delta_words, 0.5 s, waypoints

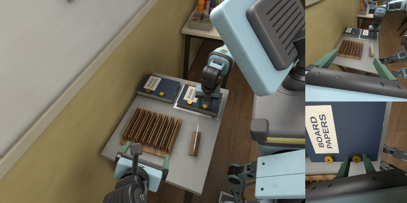R 215 850 705, -1 100 -1, 98 1 -20, 38. L -52 567 300, 14 54 83, 94 20 -29, 110. Base. Camera 900, -5 75 66, 100 6 0

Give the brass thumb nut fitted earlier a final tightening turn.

R left 2 up 33 away 4 tipleft 1 open 22 L right 0 B500500500
